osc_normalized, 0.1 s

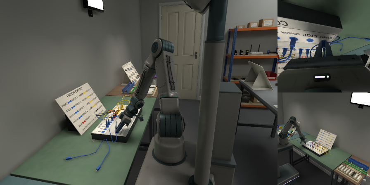R 407 -178 72, 55 23 -80, -39 92 0, 11. Base. Camera -12 678 639, 28 -90 -32, -96 -28 -5

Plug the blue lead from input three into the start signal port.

[-0.002, -0.002, -0.012, -0.008, 0.005, 0.000, 1.00, 0.000, 0.000, 0.000]
